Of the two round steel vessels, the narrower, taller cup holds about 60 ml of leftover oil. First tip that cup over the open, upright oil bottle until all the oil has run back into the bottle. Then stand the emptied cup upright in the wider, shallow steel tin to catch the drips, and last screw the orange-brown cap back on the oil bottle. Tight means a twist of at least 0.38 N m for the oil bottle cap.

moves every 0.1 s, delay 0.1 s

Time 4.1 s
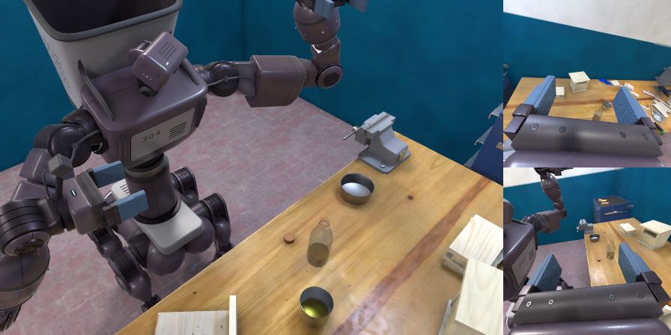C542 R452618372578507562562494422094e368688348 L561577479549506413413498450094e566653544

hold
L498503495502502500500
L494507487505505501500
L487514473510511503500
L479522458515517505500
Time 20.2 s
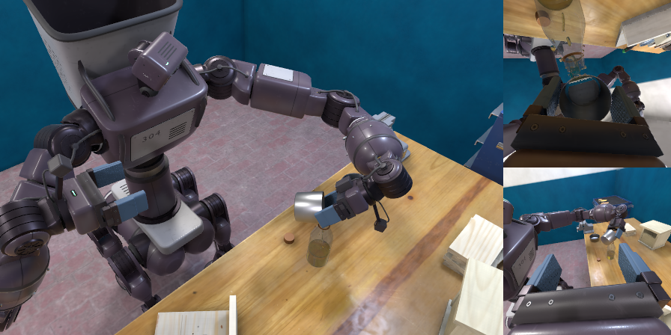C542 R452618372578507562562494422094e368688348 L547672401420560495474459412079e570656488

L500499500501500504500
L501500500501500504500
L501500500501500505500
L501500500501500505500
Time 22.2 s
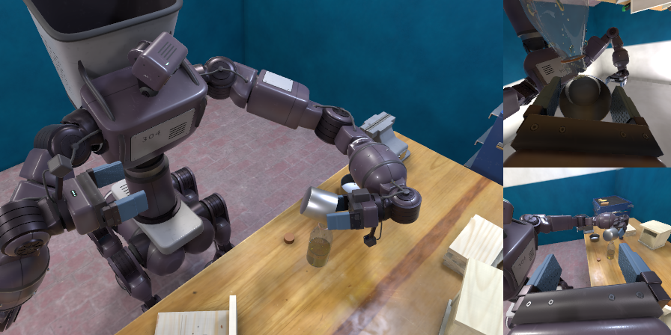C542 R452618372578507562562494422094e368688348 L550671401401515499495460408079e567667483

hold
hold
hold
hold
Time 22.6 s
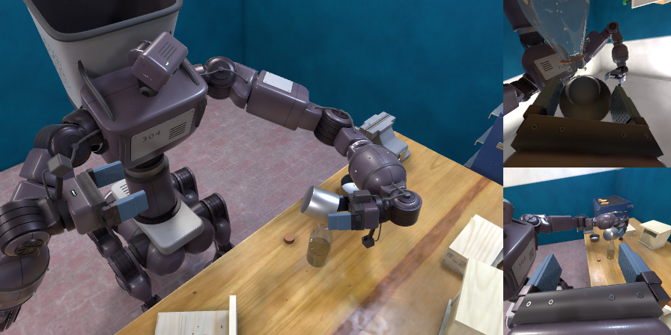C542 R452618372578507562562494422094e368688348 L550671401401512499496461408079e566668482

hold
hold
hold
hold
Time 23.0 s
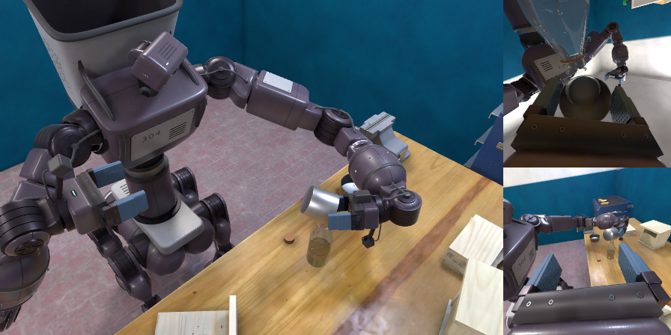C542 R452618372578507562562494422094e368688348 L550671401401512499496461408079e566668482

hold
hold
hold
hold
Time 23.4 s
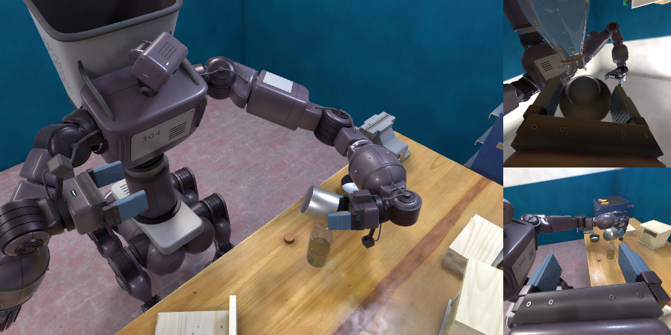C542 R452618372578507562562494422094e368688348 L550671401401512499496461408079e566668482

L500500500499500498500
L499500501498500494500
L498500501497500486500
L496500501496500480500
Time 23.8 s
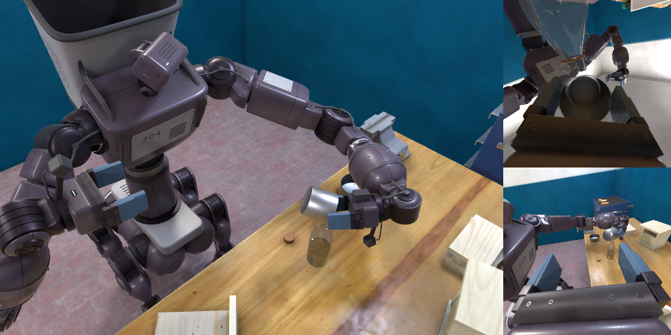C542 R452618372578507562562494422094e368688348 L550671401402517499494459409079e566667483

L495500501494500476500
L495502502494500474500
L496501502494500474500
L495501501495500474500
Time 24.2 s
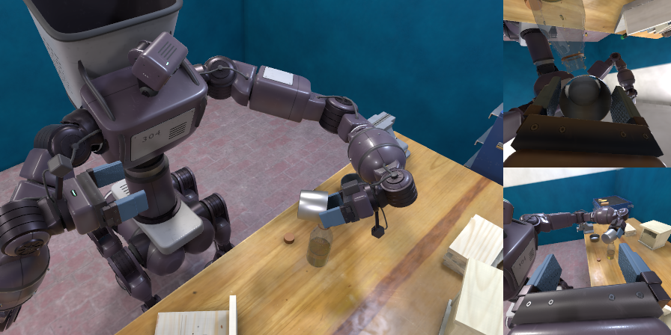C542 R452618372578507562562494422094e368688348 L548672401413549496480458412079e569660487

L495501501495500474500
L495501501494500474500
L496500502494500474500
L496497502495500475500
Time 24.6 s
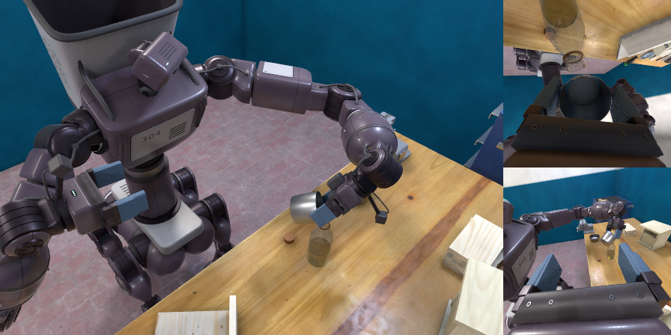C542 R452618372578507562562494422094e368688348 L546672402437577491465461415079e572651491

L497489503495500477500
L499481507495500479500
L505471518496500481500
L512466531497499482500
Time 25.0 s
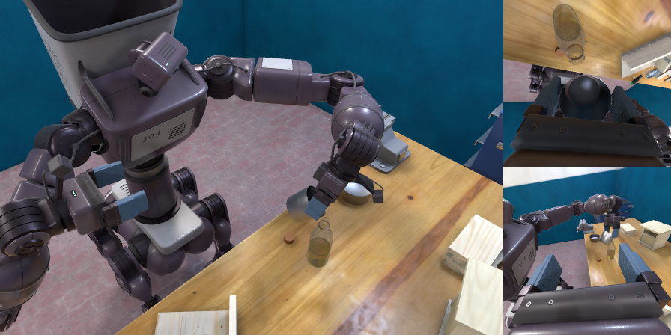C542 R452618372578507562562494422094e368688348 L545667404464592485454469417079e573643494

L520471542497497480500
L525482549496496478500
L529493553496495476500
L532500554497494476500
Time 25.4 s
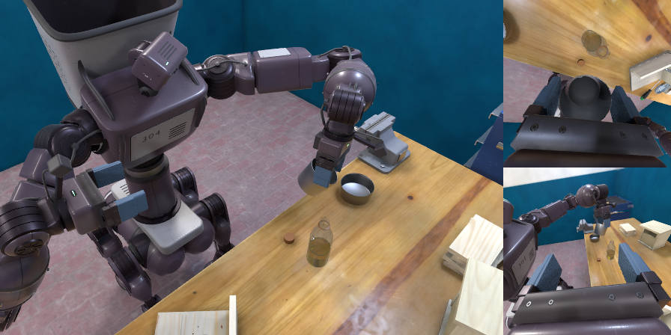C542 R452618372578507562562494422094e368688348 L553657421494598480450479416079e573632510

L534506555498493476500
L534512555498492477500
L533518554499493480500
L532523552499493484500
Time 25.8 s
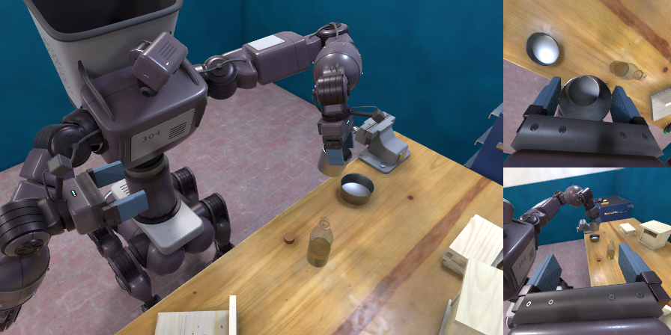C542 R452618372578507562562494422094e368688348 L566661443528593478454493411079e568624536

L531530549500493488500
L528536546500494492500
L522542538500496496500
L516544530500497499500
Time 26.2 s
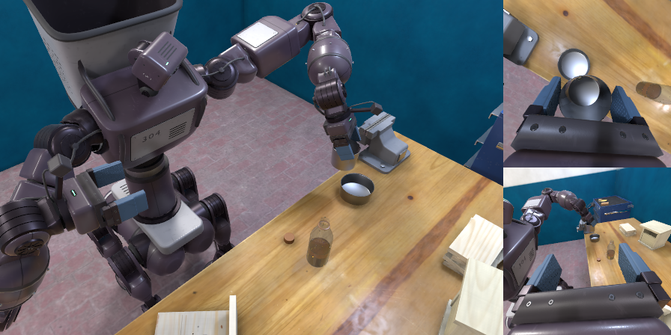C542 R452618372578507562562494422094e368688348 L578674463544588481461499408079e557616555

L509537518
L505525509
L502512502
L500504501
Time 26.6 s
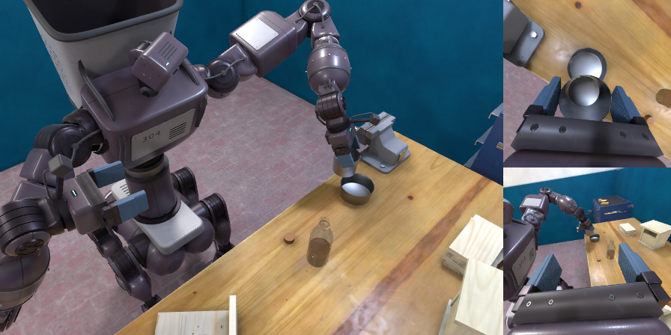C542 R452618372578507562562494422094e368688348 L582687469545588482463499407079e555615558

hold
hold
hold
hold
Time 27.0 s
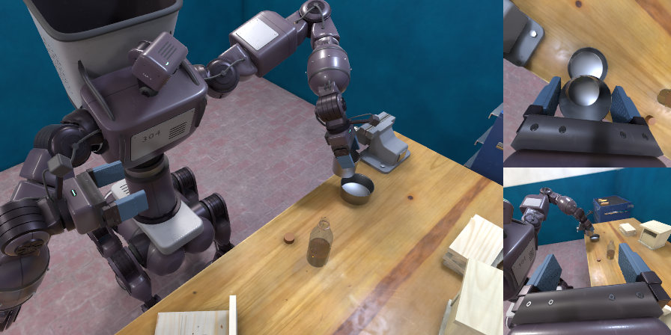C542 R452618372578507562562494422094e368688348 L582687470545588482463500407079e555615558

hold
hold
hold
hold
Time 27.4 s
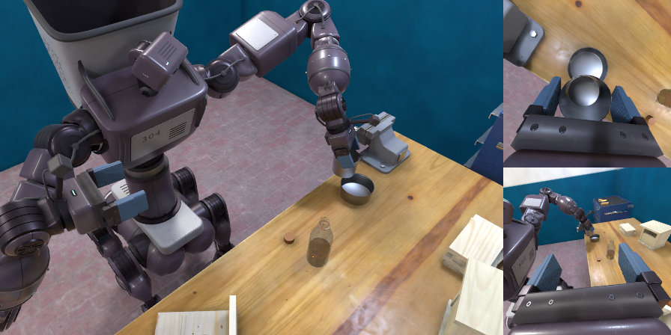C542 R452618372578507562562494422094e368688348 L582687470545588482463500407079e555615558

hold
hold
hold
hold
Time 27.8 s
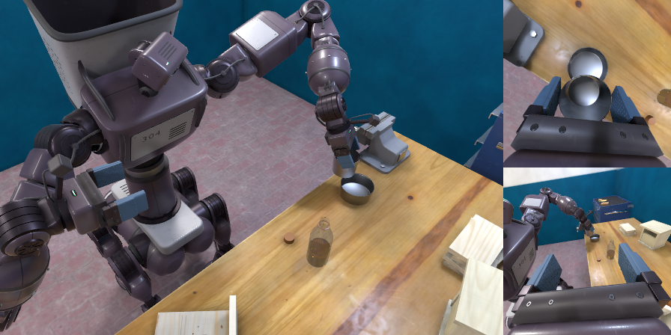C542 R452618372578507562562494422094e368688348 L582687470545588482463500407079e555615558

hold
hold
hold
hold
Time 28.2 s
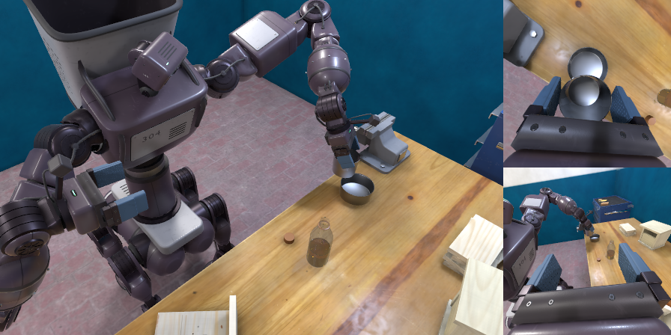C542 R452618372578507562562494422094e368688348 L582687470545588482463500407079e555615558

hold
L504501498
L509503495500500499500
L517507491
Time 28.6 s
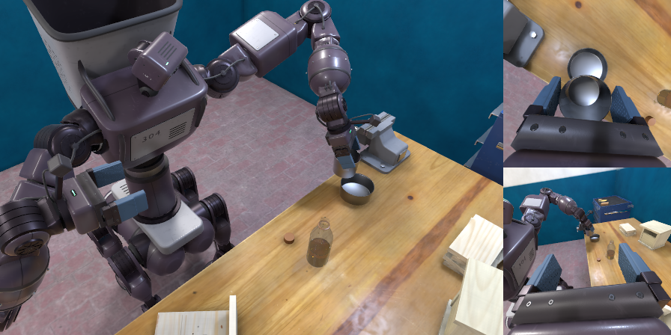C542 R452618372578507562562494422094e368688348 L582687469545588482463500407079e555615558

L522512488
L523519488
L519526490e513518484
L512530494
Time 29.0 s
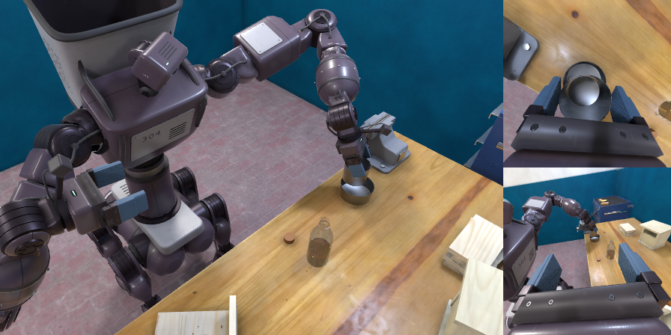C542 R452618372578507562562494422094e368688348 L591694465545587482463500407079e559621554

L506528497
L501526500
L500519499
L500511500
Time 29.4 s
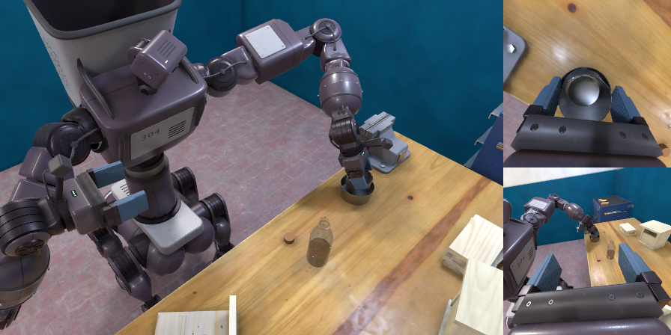C542 R452618372578507562562494422094e368687349 L594704464545587482463500407079e563627550

L500506501500500500513
hold
hold
hold
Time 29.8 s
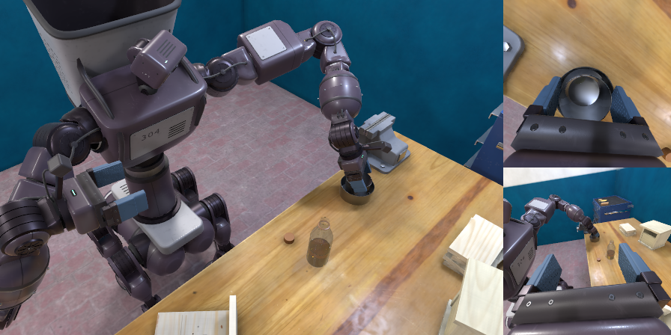C542 R452618372578507562562493422094e368687349 L594707464545587482463500407079e563629550

hold
hold
hold
hold
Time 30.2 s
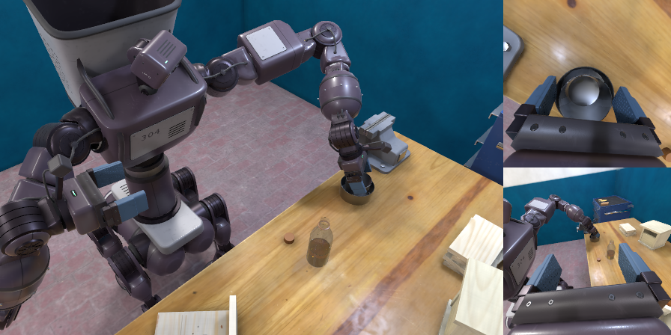C542 R452618372578507562562494422094e368687349 L594707464545587482463500407092e563629549

L497494498
L492487494501499501500
L481478486502498503500
L470474477502496506462
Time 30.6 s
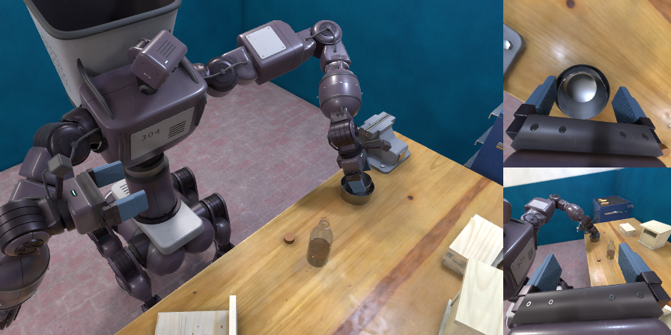C542 R452618372578507562562493422094e368687349 L592704462544588483464500407092e563629549

L460477470503493508500
L454485467504489511500e516516464
L450492464504487512500e517521454
L449496463503485513500e515523449
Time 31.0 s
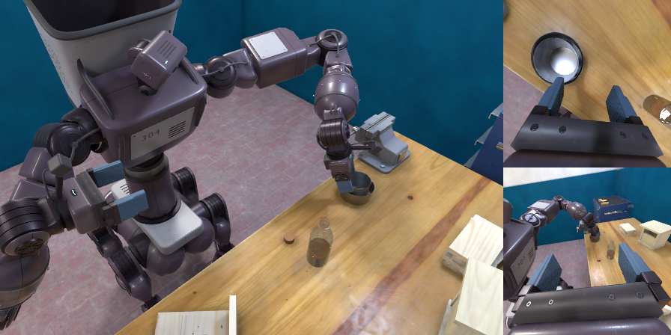C542 R452618373578507562562494422094e368687349 L575696450534594491475500403063e567632540

L448498463502484513500e512524448
L447502464502483513500e509525446
L448506461501483513500e505526446
L449509462500483513500e501526448
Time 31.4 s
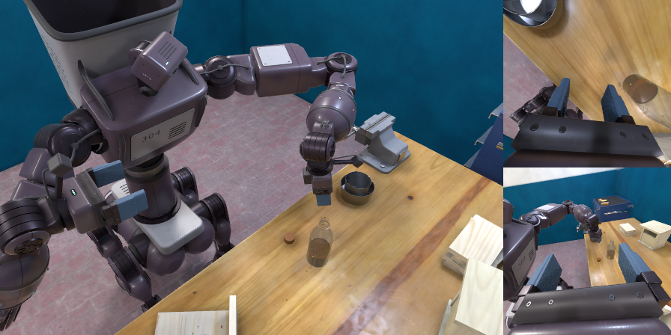C542 R452618372579507562562494422094e368687348 L554696435518598500497500400054e573642520

L451514465499483512500e497526453
L456519469499485510500
L469519477499489506500
L482515487499494503500
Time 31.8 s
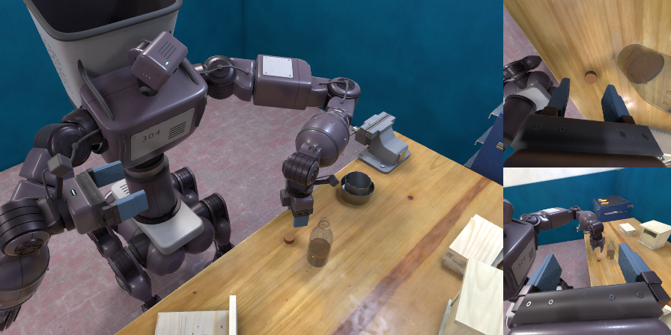C542 R452618372578507562562494422094e368687349 L535702421502600501520501402054e573652500

L493508495499497501500
hold
hold
L500500500
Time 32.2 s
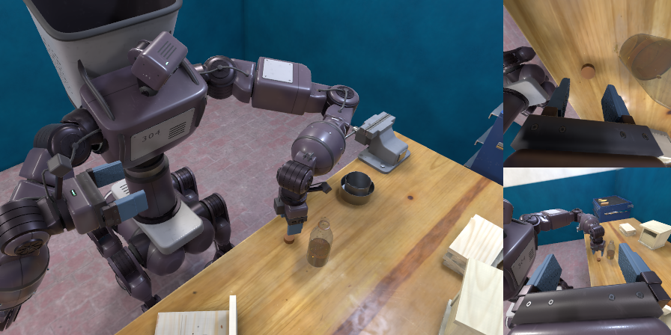C542 R452618372579507562562493422094e368687349 L532705418501600500524500403054e571656496

hold
L500502500
L500505500
L500512500500501501500
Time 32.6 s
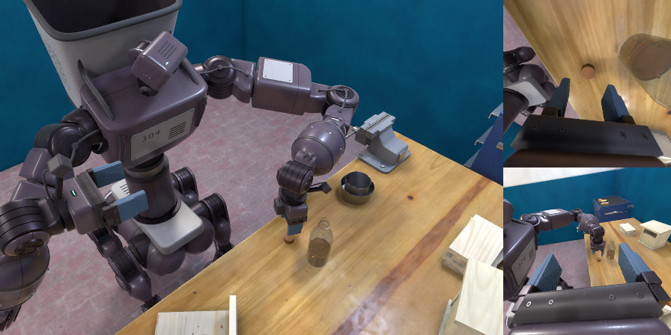C542 R452618372578507562562494422094e368687349 L532705418500600500524500403054e571657496

L501519499
L501525499
L500528499
L500525500
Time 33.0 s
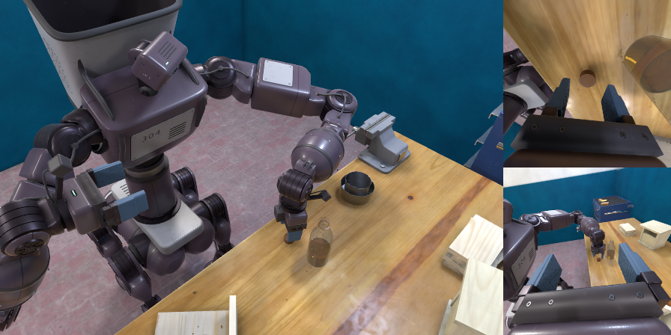C542 R452618372578507562562494422094e368688349 L533713418500600500523500403054e571660496

L500520500
L500514500
L500509500
L500504500
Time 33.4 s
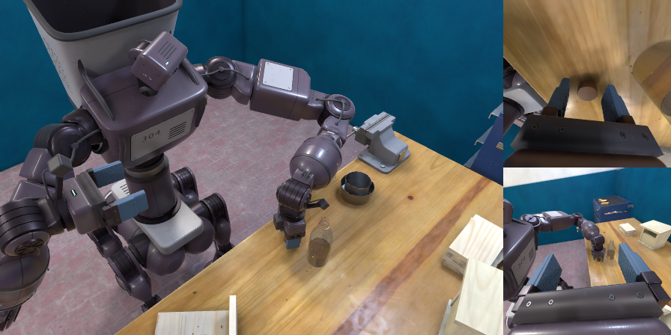C542 R452618372578507562562494422094e368687349 L533721418500600500523500403054e570665496

L500502500
hold
L500500500500500500461
hold
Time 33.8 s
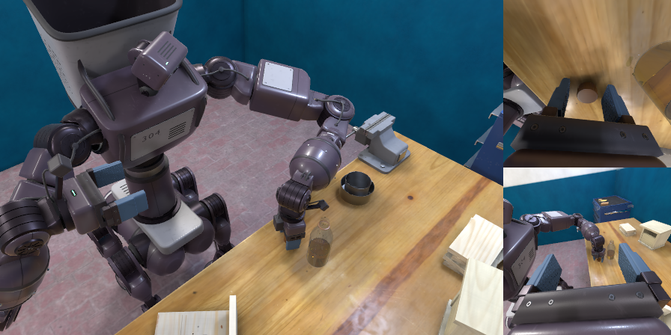C542 R452618372578507562562494422094e368687349 L533722418500600500523500403054e569666496

hold
hold
hold
hold
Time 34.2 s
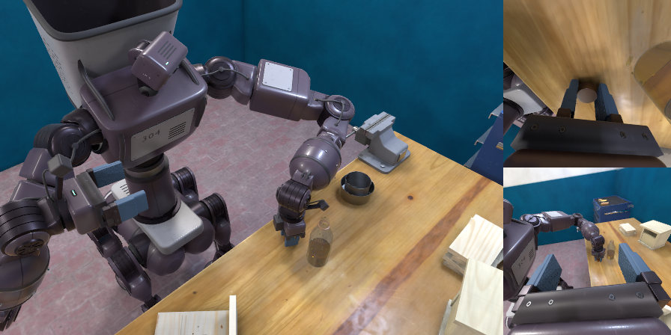C542 R452618372578507562562494422094e368688349 L533721418500600500523500403030e570666496

hold
hold
L500493500
L501483500
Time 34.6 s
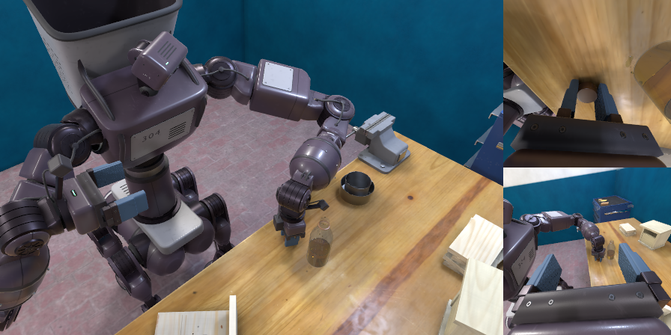C542 R452618372578507562562494422094e368688349 L533721418500600500523500403029e570666496

L502465498500499500500e505480498
L503451497500498500500e506472497
L505441495500496500500
L507440494501493500500
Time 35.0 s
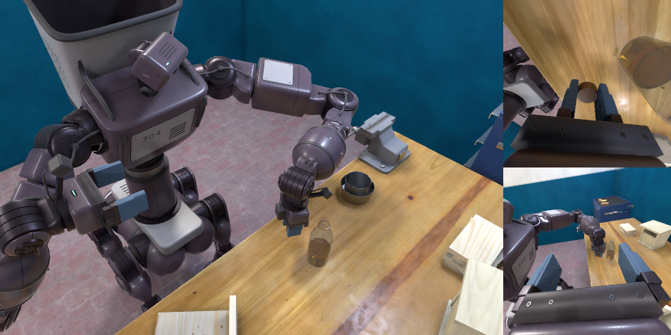C542 R452618372578507562562494422094e368688348 L534706417500600500525500403029e571659496

L511440490501487500500
L514442487500481500500
L519447483500474500500
L523456480500469499500
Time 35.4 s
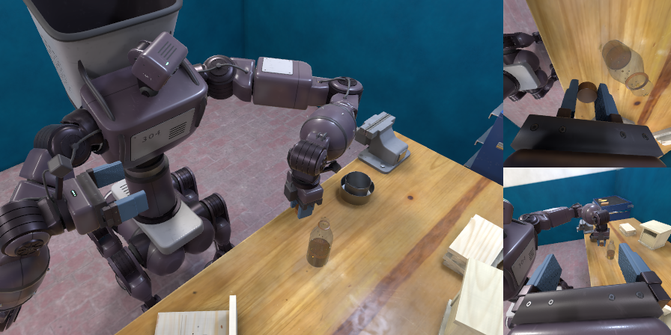C542 R452618372578507562562494422094e368688348 L538682413500600500544500410029e572647493

L527474476500468499500
L528491475500471499500
L522503480500479500500
L514507487500489500500
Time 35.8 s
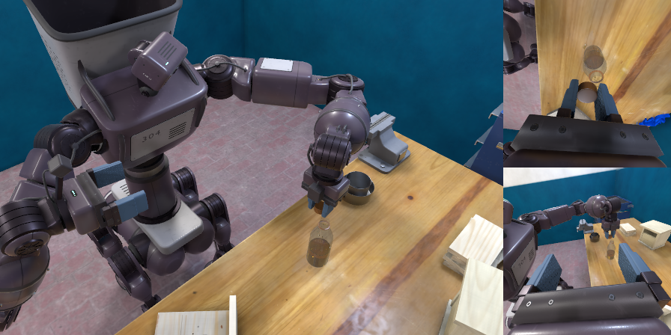C542 R452618372578507562562494422094e368688349 L549673404500600500577501436029e571642487

L507506494500496500500
hold
hold
hold
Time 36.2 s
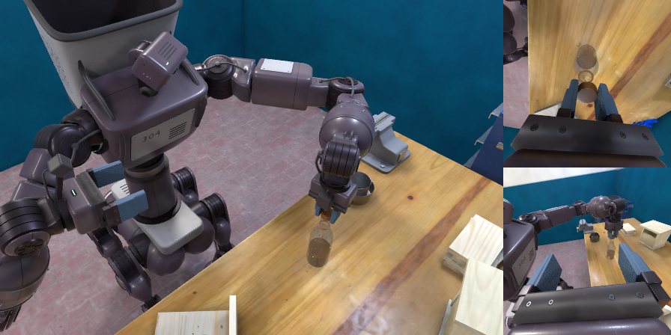C542 R452618372578507562562493422094e368688348 L552675402499600500581501441029e571643485

hold
hold
R502499501500499499500
R505498503501498498500e503500499
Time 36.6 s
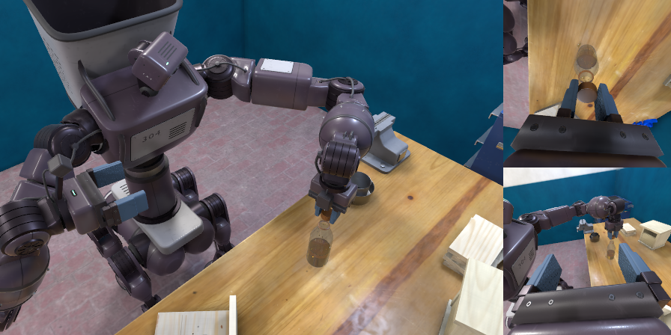C542 R452618372578507562562493422094e368688348 L552675402499600500581501441029e571643485

R508497505502497496500e504499499
R511496507503496495500e505499498
R514495508504495493500e508500498
R518494510505495492500e510500497
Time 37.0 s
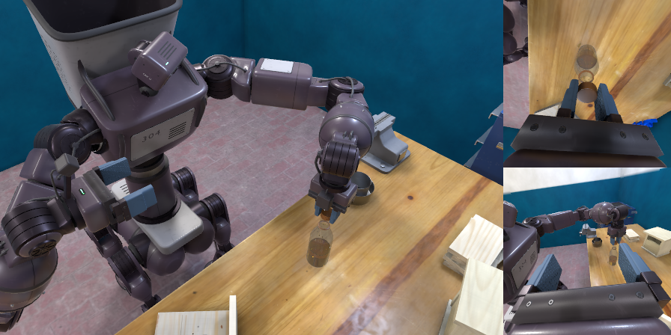C542 R455617375576500565565492425094e370687348 L552675402499600500581501441029e571643485

R521494511506495491500e512500497
R523493512507494490500e514499496
R526494511508495490500e515499496
R530495511510496490500e516499497
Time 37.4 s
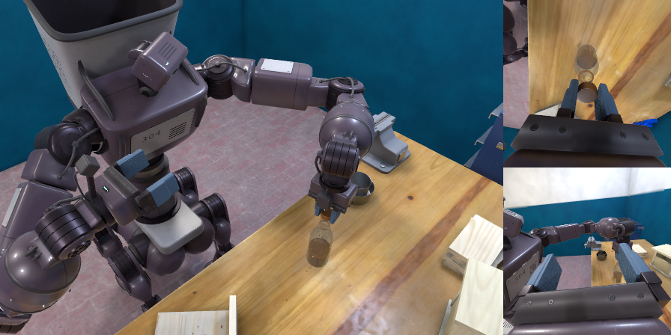C542 R464614379569485571570490429094e375687347 L552675402499600500581501441029e571643485

R532496512511498491500e518498497
R535498512511500492500e518498497
R538502511512502493500e519498496
R541507509512504495500e519497496
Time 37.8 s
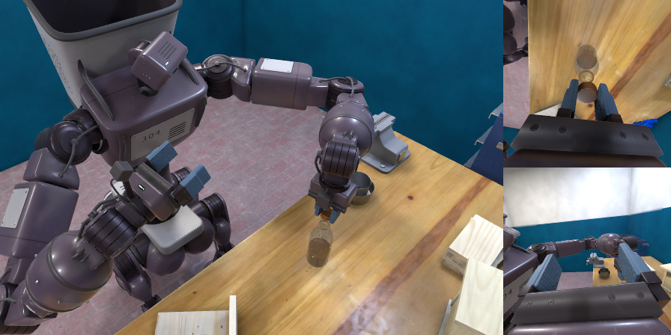C542 R476613384565468569571492430094e382686345 L552674402499600500581501441029e571643485

R543512509512506498500e519496496
R544517509510508500500e520495497
R545523510509510503500e520495498
R546530510507511506500e519494498
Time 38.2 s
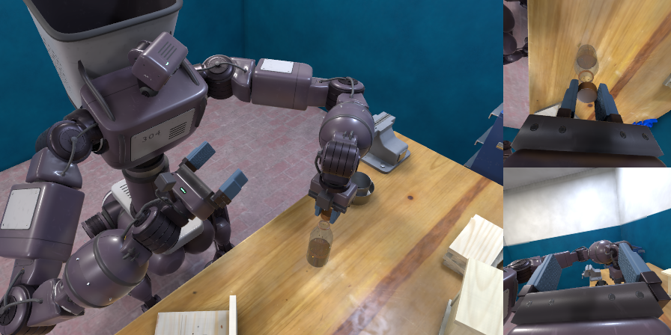C542 R493617388568455558566501425094e391685344 L552674402499600500581501441029e571643485

R545537510505513508500e519493497
R542543510503514510500e518493497
R539549510501514513500e517492497
R534551510498513515500e516491497
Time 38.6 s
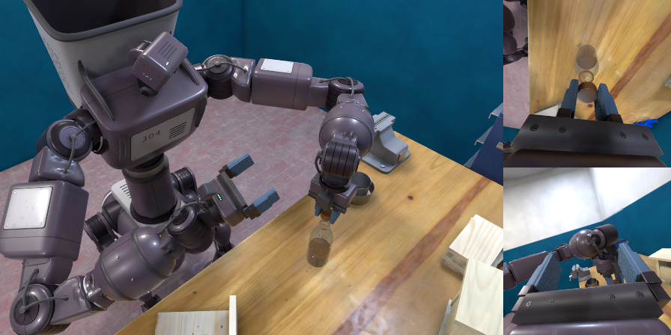C542 R513633393583460540549515414094e399683344 L552675402499600501581501441029e571643485

R529554510495513516500e515491498
R524556509493512516500e514491498
R519556508492511516500e514491498
R513554507491510517500e513491498
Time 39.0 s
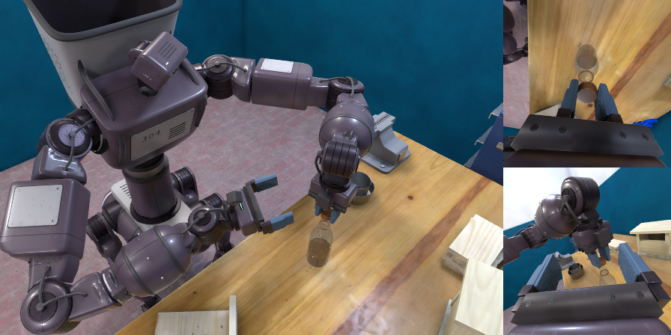C542 R525655397595482527530517406094e406681343 L552675402499600500581501441029e571643485

R509551505491509516500e511492498
R505545504490507514500e510492499
R502541503491506513500e509493499
R500534502492505511500e508494499
